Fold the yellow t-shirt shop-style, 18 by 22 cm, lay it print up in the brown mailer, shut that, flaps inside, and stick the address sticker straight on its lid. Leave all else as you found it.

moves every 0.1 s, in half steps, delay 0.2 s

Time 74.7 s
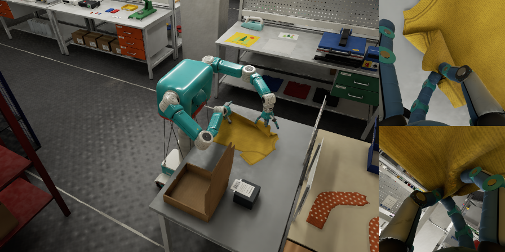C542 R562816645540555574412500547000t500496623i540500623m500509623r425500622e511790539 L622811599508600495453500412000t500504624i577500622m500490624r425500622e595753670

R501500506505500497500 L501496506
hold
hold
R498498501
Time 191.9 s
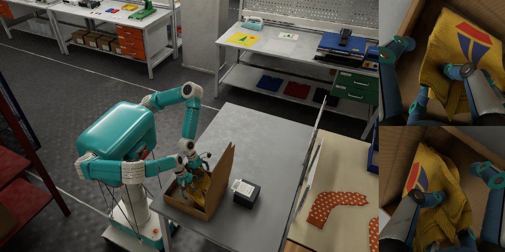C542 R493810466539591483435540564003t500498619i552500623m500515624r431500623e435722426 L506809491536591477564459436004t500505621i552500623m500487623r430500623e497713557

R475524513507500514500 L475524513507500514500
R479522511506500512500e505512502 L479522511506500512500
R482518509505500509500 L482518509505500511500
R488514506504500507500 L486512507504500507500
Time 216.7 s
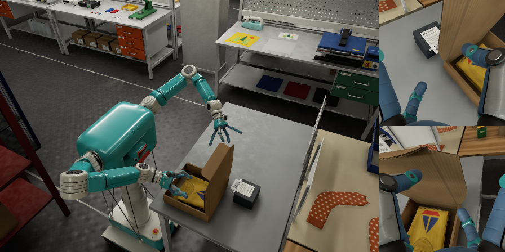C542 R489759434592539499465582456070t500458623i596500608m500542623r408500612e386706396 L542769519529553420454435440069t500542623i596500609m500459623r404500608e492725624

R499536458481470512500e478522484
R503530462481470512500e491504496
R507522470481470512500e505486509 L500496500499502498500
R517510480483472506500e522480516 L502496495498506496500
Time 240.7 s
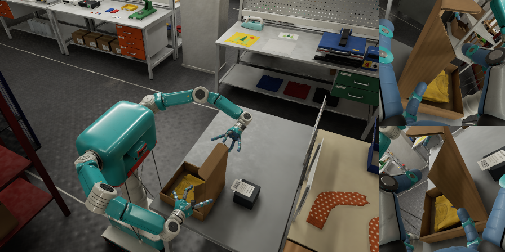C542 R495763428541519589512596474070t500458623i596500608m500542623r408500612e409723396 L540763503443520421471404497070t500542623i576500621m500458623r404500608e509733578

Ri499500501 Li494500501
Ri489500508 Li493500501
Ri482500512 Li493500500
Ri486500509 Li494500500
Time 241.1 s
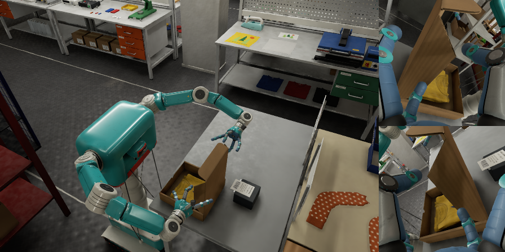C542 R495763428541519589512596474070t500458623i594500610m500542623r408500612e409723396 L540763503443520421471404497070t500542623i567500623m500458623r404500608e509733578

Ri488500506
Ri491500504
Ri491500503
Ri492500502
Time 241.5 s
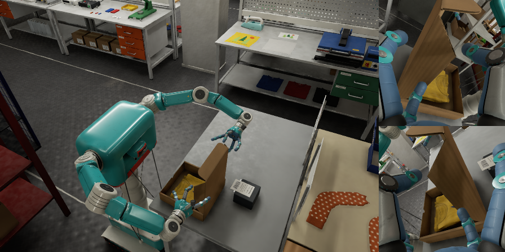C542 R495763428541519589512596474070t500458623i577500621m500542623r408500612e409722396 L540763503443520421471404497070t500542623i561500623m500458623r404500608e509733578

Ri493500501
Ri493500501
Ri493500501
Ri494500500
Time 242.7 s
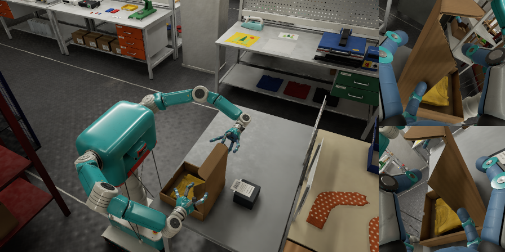C542 R497764434541519589512596474070t500458623i561500623m500542623r408500612e410722398 L537763499443520421471404497070t500542623i561500623m500458623r404500608e508730578

R480500513495496494500 L478500509498504492500
R480500513493496495500 L479502511498506492500
R482502514493496495500 L479502508498504492500
R484504513495496496500 L479502508499502494500
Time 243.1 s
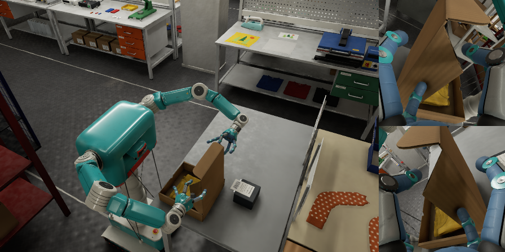C542 R494764437539522589515594470070t500458623i561500623m500542623r408500612e408720397 L532764500442522422467406499070t500542623i561500623m500458623r404500608e507727580

R484502513495496496500 L478504509499504494500
R485502514495496496500 L479504506499504494500e496488505
R486504516495496496500 L480504505499504494500
R486504516496496497500e497492504 L479502504498504496500
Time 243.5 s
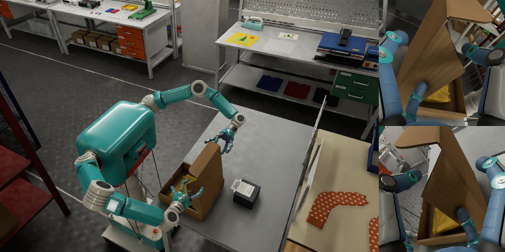C542 R491765439538523590519593468071t500458623i561500623m500542623r408500612e407719397 L528765501441524423462408500070t500542623i561500623m500459623r404500608e506724583

R487502518496496497500 L479502502498504496500
R488502520496496497500 L478502500497504495500
R489502519495496496500 L477504498499504494500
R492504520497496495500 L479504497498506496500
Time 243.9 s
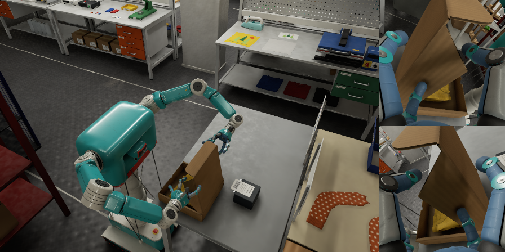C542 R489767443536525590522591465070t500458623i561500623m500542623r408500612e406717397 L524767502440525424459409503069t500542623i561500623m500459623r404500608e506723584

R493504522497494495500 L479504497498506496500
R495504521497494495500 L478506496497506495500
R496504522496494493500 L477504494494506492500
R496504527495492489500 L475504490493508490500
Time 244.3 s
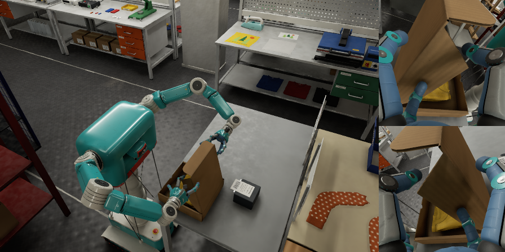C542 R487768446534527590527589464070t500458623i561500623m500541622r408500612e406717398 L520768501438527426455411505068t500542623i561500623m500460623r404500608e505722585

R494504523495490485500 L477504494492510488500
R489506519494490483500 L477506498489510488500
R484508517493492481500 L477508503488508486500
R480510517493494481500 L475510508487508484500
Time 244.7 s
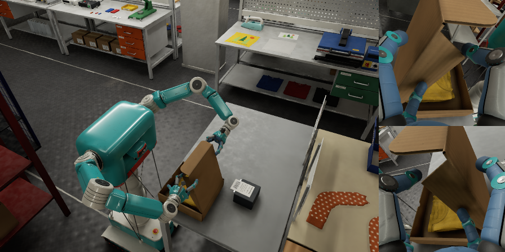C542 R486770450531528591537584461070t500458623i561500623m500541622r408500612e406717398 L517770501436528428448416513069t500542623i561500623m500459622r404500608e505722585

R479510515493494481500 L476510510486508482500
R480512514491492482500 L476510510487506484500
R486508512494494488500i497500501 L483506506490506489500i498500501
Ri495500502 L490500503i497500501
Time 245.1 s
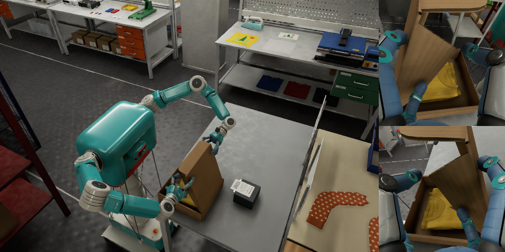C542 R482773452531530590549576458069t500458623i563500623m500540622r408500612e404718396 L512773503437530429439424522069t500542623i563500623m500460622r404500608e505721589

R498498505501498497500i493500502 Li495500501
Ri492500502 Li494500501
Ri490500502 Li492500501
R498496505499498498500 Li491500501
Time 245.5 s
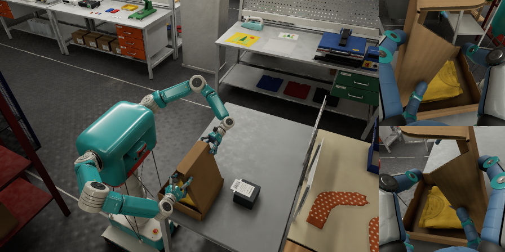C542 R481774453531530590551575458069t500458623i563500623m500540622r408500612e403718395 L512774504437530429438426524068t500542623i562500623m500460623r404500608e505721590

R496498506498498496500 L493498499496502497500
R491500509497496495500 L489500501495502496500
R488504511498494492500 L487504505495504494500
R485506510497494490500 L483506506494506492500
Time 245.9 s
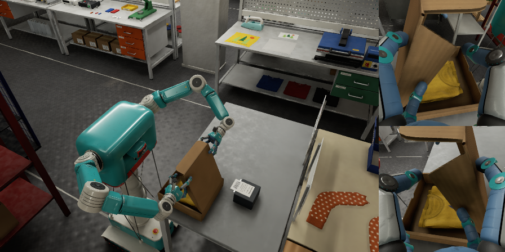C542 R480774453531530590553573457070t500458623i560500624m500541622r408500612e403718395 L511774504437530429437427525069t500542623i560500623m500459623r404500608e505721591

R485510510495492491500 L484508508494508492500
R483512511495490489500 L482510509492510493500
R483512511496490488500 L482512509492510493500
R483512511497492490500 L482512509494508492500
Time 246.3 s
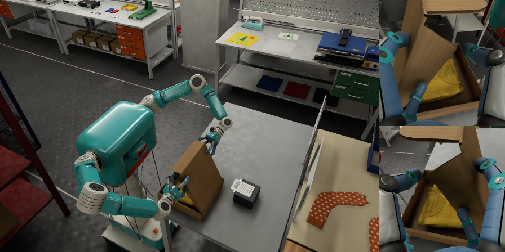C542 R477777454528531591559569458070t500458623i560500624m500541622r408500612e402719394 L508776506435531431434431531069t500542623i559500623m500459623r404500608e505722592

R483514511495492491500 L482512509494508492500
R484514513495494491500 L480514510494506492500
R484514513495494489500 L482514509493506490500
R483514511495494489500 L482514509493506490500
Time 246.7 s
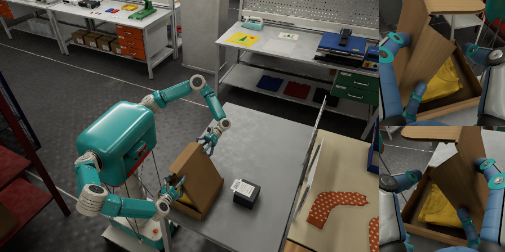C542 R473780456526532591565564459070t500458623i559500624m500541622r408500612e401721393 L505780508434532432432437537070t500542623i558500623m500458623r404500608e505723594

R485516510495494489500 L483516506493506490500
R485516510495496489500 L483516506493504490500
R485518510495496489500 L483516506493504490500
R485518510495496489500 L484516508495504489500
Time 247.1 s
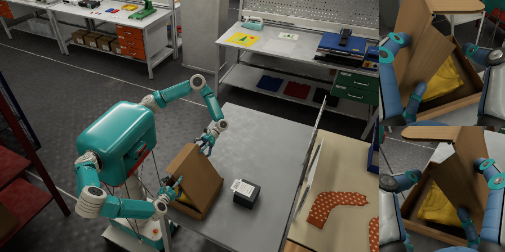C542 R470784458526534591571557459070t500458623i558500624m500541623r408500612e400722392 L502784510434534433429443541069t500542623i558500623m500459623r404500608e505724596

R487518509493494490500i503500499r499500500 L484516508495506489500i504500500
R487518509493494490500i506500497 L486518507495506489500i507500499
R488520511493496490500i508500496 L485518505495504489500i510500499
R487520509493496490500i508500496 L485518505495504489500i505500499
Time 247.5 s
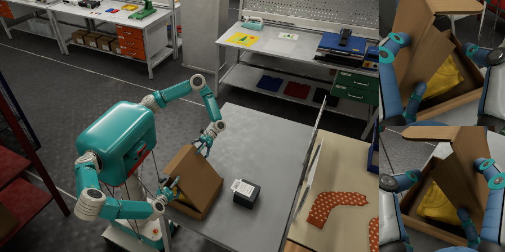C542 R467788459526536590576549458070t500458623i560500624m500541622r408500612e399724391 L499788512435537434426451546069t500542623i561500623m500459623r404500608e505725598

R487518509493496490500i505500498 L485518505495504489500i499500500e501502497
R488518508493496490500i499500501 L488520506495504489500i496500500e502500495
R490520507494496492500i495500502 L488520506497504490500i491500501e502502495
R491520509494496492500i494500503e511502504 L488520506497504490500i488500501e502502495
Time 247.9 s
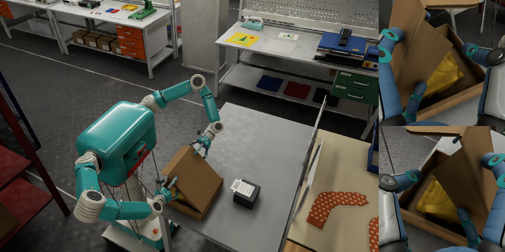C542 R465793460526539588580541457070t500458623i567500620m500541622r408500612e399726390 L497793514436539434423459549069t500542623i565500622m500459623r404500608e505726599

R491520509492496493500e512496505 L488520504497504490500i485500502e502502495
R491518509492496493500i493500503e510498506 L490520503496504488500i484500502e504500494
R490520507491496491500i491500503 L488522504498504487500i483500502
R492520506489496492500i489500503 L488520504499504489500i484500503
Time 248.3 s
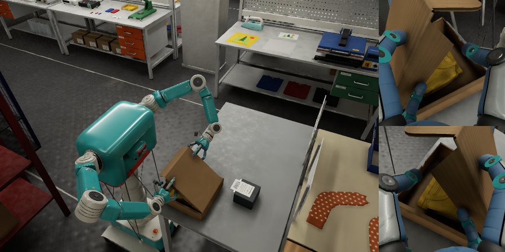C542 R463798462527543586583535457070t500458623i563500623m500542623r408500612e400726390 L495798515438543434422466552069t500542623i561500623m500459623r404500608e505726598

R493518508490498494500i490500502 L491520505499502489500
R493518508490498494500i492500500e509502504 L493522504498502487500e501498493
R495518507490498494500i496500499e513496507 L492520502501502488500
R496516505491498496500 L494518501502502490500
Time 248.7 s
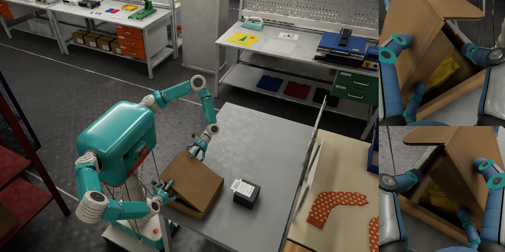C542 R461803462528547584585528456071t500458623i557500625m500542623r408500612e401727391 L494802516441547435420473553070t500542623i555500625m500458623r404500608e505726598

R496514505493498495500 L494516501500502491500
R496510505494498496500i506500499 L494512501501502493500
R497504504496498497500i511500498 L496506500502500495500
Ri511500498 L497502499
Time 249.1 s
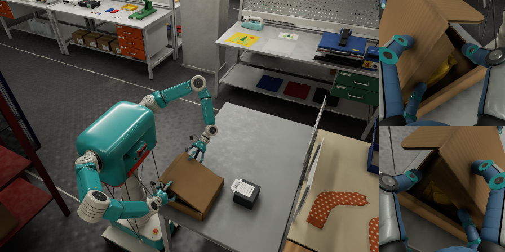C542 R460807463529551581586523455071t500458623i556500624m500543623r408500612e402727391 L493806516443551435419477554071t500542623i554500625m500458623r404500608e505726598

Ri503500500
Ri498500501
Ri496500501
R500500504499498498500 L497502499499502498500
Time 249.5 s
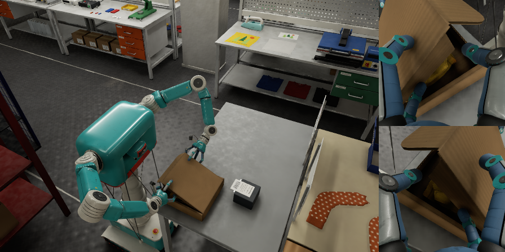C542 R460807463529552581586522455071t500458623i564500623m500543623r408500612e402727391 L493806516444552435418478553071t500542623i553500625m500457623r404500608e505726598

R498504505 L497506499500502496500
R497508504496498497500 L497508499502502495500
R495510503494498496500e510496506 L496510502501500493500
R494508501489498496500 L497510504502500490500
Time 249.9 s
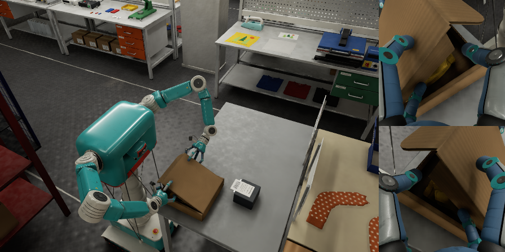C542 R460808463529553580587521455071t500458623i562500623m500543623r408500612e403728391 L492808517444553436418479554071t500542623i553500625m500458623r404500608e505726597

R496506500489498496500 L500508504503500487500
R494502496489500496500 L501504506505500488500
R495500494488500499500 L501502506505500488500
R495498494488500499500 L504500507505500488500
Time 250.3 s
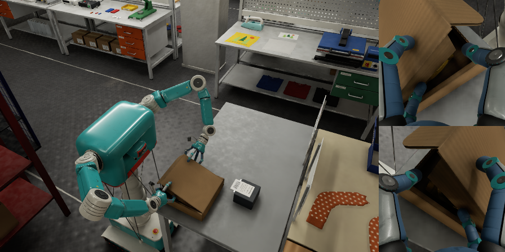C542 R459811462530558576587516454071t500458623i562500623m500542623r408500612e403726392 L493810518449558437417484553070t500542623i553500625m500458623r404500608e505724597

R495498496488500499500 L505498509505502488500
R495498494489500501500 L504498507506502490500
R496496493491500500500 L500498504505500493500i514500496
Re505486509 Li516500496
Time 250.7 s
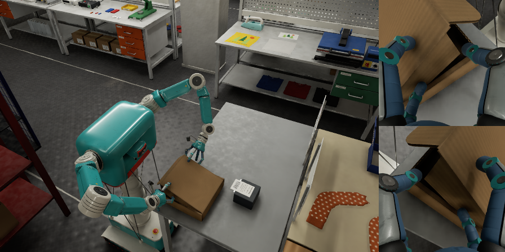C542 R458811461530564571587512453071t500458623i562500623m500542623r408500612e404722394 L494810519453564439416489553070t500542623i551500625m500459623r404500608e503720595

Li517500496
L501496502i507500498
R497498499 Li498500500
Li495500501
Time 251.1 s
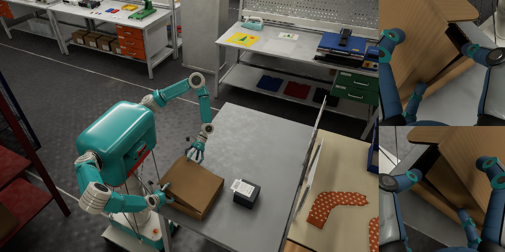C542 R458811460530565569587511452071t500458623i562500623m500542623r408500612e404720395 L494810520454566440416489552070t500542623i567500622m500458623r404500608e503719595

L498498501i495500501
R498496501i527500491r496500497 L502494499t500494500i525500492m500506500
R491492500496498497500i532500488 L511482499498498501500t500488500i533500486m500512500
R485486501495498494500i527500488 L522470500496496502500t500488500m500512500
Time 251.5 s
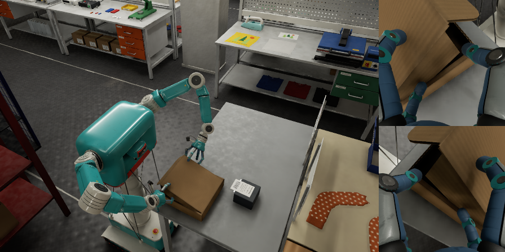C542 R458811460530565569587511452071t500458623i567500623m500542623r407500611e404720395 L494810520454566440416489552068t500541623i568500622m500459623r404500608e503719595

R480482501491498491500i514500490 L530462498496494505500t500488500m500512500
R479480502490496489500 L537458493496492505500t500495499i504500497m500508498r501500501
R480480505490496489500 L541458484496490505500t500499500i502500498m500501500r500500501
R482482509489498492500i502500498 L542460472496490506500t500496499i501500500m500505499
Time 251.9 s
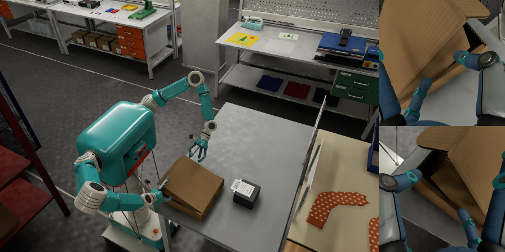C542 R454808460533567566589502454071t500458623i593500612m500542623r404500609e399717394 L501803519455563436414488549040t500527623i595500609m500473623r404500608e501716597

R484482513489498492500i502500498 L541462461495492507500t500482493i497500503m500523490r503500503
R485482514489498492500i504500496 L541462452494492505500t500497500i501500500m500503500r501500500
R488482515491498491500 L540466446496492505500t500492497i498500501m500513495r500500499
R488482517492498493500 L537468441496490505500t500508504i501500499m500490505r497500497
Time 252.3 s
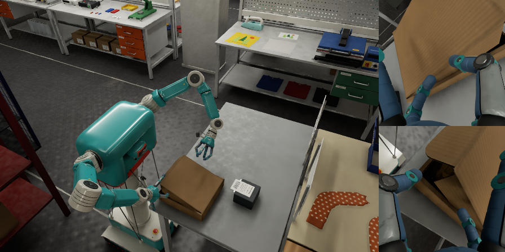C542 R451804462536570561589493455071t500458623i592500613m500542623r404500609e396714394 L510795511457558431411486544016t500516619i595500610m500486618r406500611e502716593

R491484518492498493500 L535474437494490505500i502500498r497500497
R496484518489498492500 L534478435494490505500
R497486515489498492500e499502498 L533484436496492505500
R498488514490498494500e499508494 L530488435496492505500i503500497
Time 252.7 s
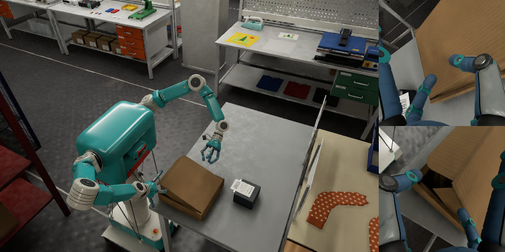C542 R449801466539572557589485457071t500458623i592500612m500542623r404500609e395712395 L518789497459554426409484538032t500523623i594500611m500478623r407500611e504718583

R500492513493498495500e503508496 L528494436496490505500
R501492515494500496500 L530498435497490504500
R504490516494500496500e517492512 L530502431497492504500i502500498
R508490516494500496500e524480521 L527504426497492504500
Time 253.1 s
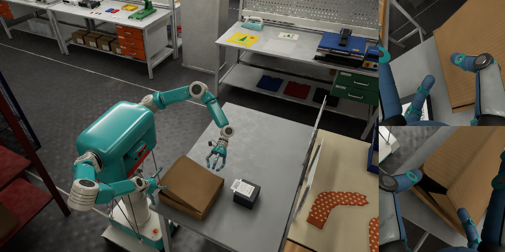C542 R450800469542574553589479459071t500458623i592500612m500542623r404500609e396713395 L525788483462551423407481533034t500524623i594500610m500476623r407500612e505724572

R509492518495500498500e532468536 L525508425497490504500
R507494519495500498500e533462544 L521508427497490504500
R507492519495500498500e529470539 L517508428496492502500i502500498
R506494517495500498500e523482528 L509510433496492502500
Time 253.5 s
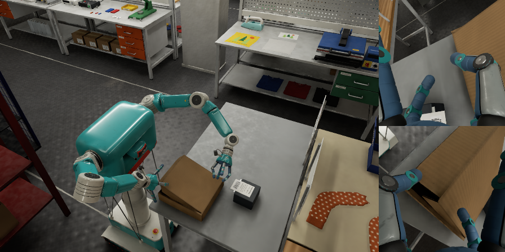C542 R452799472543576549589475461071t500458623i592500612m500542623r404500609e402707402 L531790466465548420406479528034t500524623i594500611m500476623r407500612e505733558

R505496515496500497500e521488523 L499512436497492504500
R505496513496502497500e518492518 L491514442497492504500i502500498
R504498512496502497500e514500511 L484524447
R506498508e511506504 L480530452
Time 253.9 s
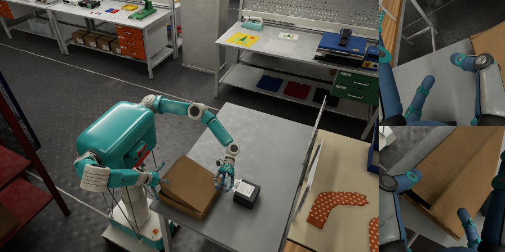C542 R453798475544577547588473461071t500458623i592500612m500542623r404500609e406703407 L531793452468546417406476523034t500524623i593500612m500476623r407500612e502742547

R507502505i502500498e511510499 L477540455i502500498
R507502505499500498500e510512497 L480538461
R506502504e507512496 L482534469i502500498
R504500503i502500498e504508495 L486524476i502500498
